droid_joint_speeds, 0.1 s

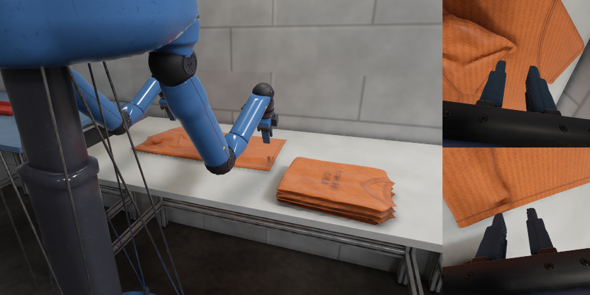R joints 14 22 104 5 -103 78, 603 -321 115, 39 0 -92, 92 0 39, 30. L joints -4 36 82 -2 -95 -86, 708 178 131, 39 1 -92, 92 1 39, 30. Torso joints 627. Base. Camera -589 -615 599, 85 36 -40, 38 -93 -3

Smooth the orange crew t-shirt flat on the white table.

[-0.07, -0.07, 0.03, -0.07, -0.03, 0.04, 0.68, 0.08, -0.25, 0.36, 0.04, -0.18, -0.07, 0.68, 0.000, 0.000, 0.000, 0.00]
